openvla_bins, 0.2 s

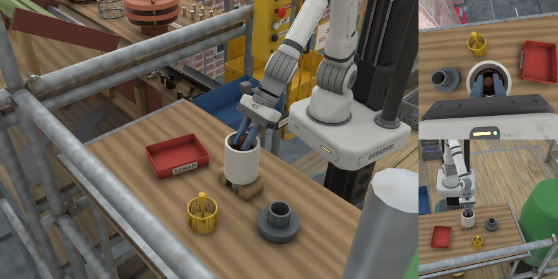R 89 10 1108, -43 87 24, -63 -48 62, 22. Camera 866, -1 -79 -61

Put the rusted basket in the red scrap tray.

128 128 128 128 128 128 0
